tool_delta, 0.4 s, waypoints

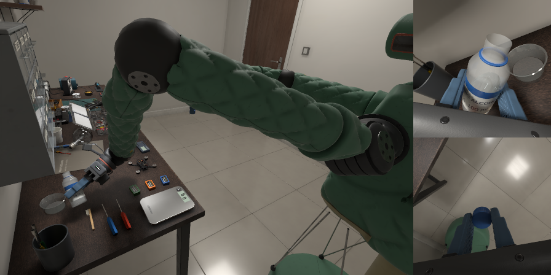R -43 362 966, 1 100 0, 11 0 99, 26. L -398 503 508, -58 42 -70, -35 65 67, 43. Camera 586, 3 46 89, 100 -7 0

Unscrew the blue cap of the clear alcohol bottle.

R500500500500500500492 L505499552508494521492
